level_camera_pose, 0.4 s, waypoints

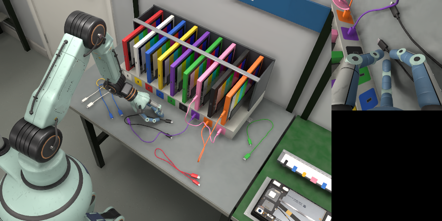R -38 1176 889, 71 68 -19, -65 74 18, 13, tips 0 -14 147, 13 7 147, -12 7 147. Base. Camera 1205, -1 79 62, 100 1 0
R490794472571568481435574518013t500500500i500500500m500500500 B500500500

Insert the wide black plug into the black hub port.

R496795470
